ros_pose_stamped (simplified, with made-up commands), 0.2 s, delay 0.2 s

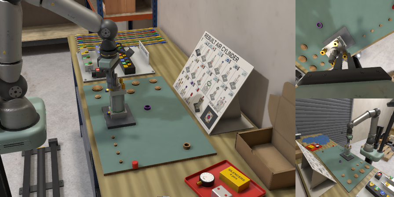R 422 -104 1045, 0 0 -100, -48 -88 0, 14. Base. Camera 244 -1329 1667, 23 84 -49, 96 -26 -1
pose: {position: {x: 0.4224, y: -0.1043, z: 1.0448}, orientation: {x: 0.969, y: -0.248, z: 0.001, w: 0.001}}
gripper: {position: 0.0142}
base: {forward: 0.0000, left: 0.0000, turn_left: 0.000}

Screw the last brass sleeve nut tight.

pose: {position: {x: 0.4225, y: -0.1044, z: 1.0449}, orientation: {x: 0.924, y: -0.381, z: 0.001, w: 0.001}}
gripper: {position: 0.0105}
